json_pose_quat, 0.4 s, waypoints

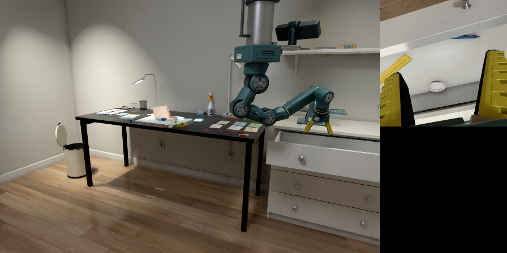R 375 -71 856, 22 25 -94, -75 67 0, 92. Base. Camera -684 -1122 1219, 27 93 -24, 96 -28 0
{"arm": {"position": [0.375, -0.071, 0.856], "rotation": [0.152, -0.402, 0.900, 0.069], "gripper": 0.092}, "base": [0.000, 0.000, 0.000]}

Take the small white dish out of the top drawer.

{"arm": {"position": [0.435, -0.053, 0.879], "rotation": [0.080, -0.407, 0.909, 0.035]}, "base": [0.000, 0.000, 0.001]}
